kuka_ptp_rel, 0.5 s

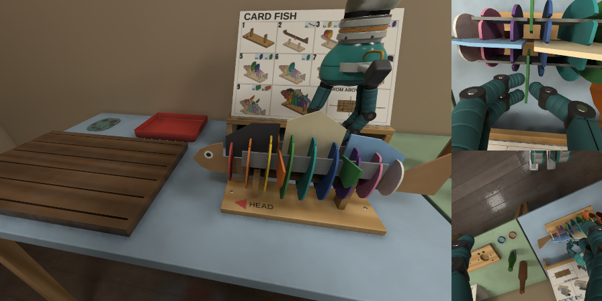R joints -17 146 61 98 -36 97 139, 316 -196 485, 0 0 -100, 0 100 0, 126, tips 0 -75 146, 12 74 147, -12 74 147. L joints 88 28 -72 63 -94 83 163, 559 37 130, 4 -6 -100, -35 93 -7, 4, tips 0 11 145, 12 -10 146, -12 -10 147. Torso joints 486. Base. Head 32 32. Camera 184 47 283, 72 44 -53, 52 -85 0

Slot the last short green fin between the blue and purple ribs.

L: PTP_REL {A1 0.21, A2 0.07, A3 0.11, A4 -0.13, A5 0.14, A6 0.21, A7 -0.15}
L: GRIP(8.9)
L: SET_thumb({thumb_x 0.0, thumb_y 1.4, thumb_z 0.0})
L: SET_middle({middle_x 0.0, middle_y -2.3, middle_z 0.0})
